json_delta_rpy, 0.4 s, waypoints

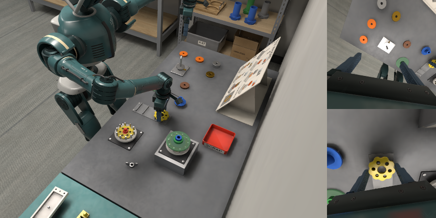R 450 -38 881, -1 0 -100, 17 -99 0, 72. L 362 383 1110, 0 0 -100, 34 -94 0, 110. Base. Camera 853 -847 1862, -30 62 -72, 88 47 4

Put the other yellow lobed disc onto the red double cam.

{"right": {"position": {"x": -16.1, "y": -34.4, "z": 41.2}, "rotation": {"roll": 0.0, "pitch": -0.1, "yaw": 2.3}, "grip": 0.57}, "left": {"position": {"x": 0.1, "y": 0.0, "z": 0.0}}, "base": {"forward": -0.1, "left": 0.0, "turn_left": 0.0}}
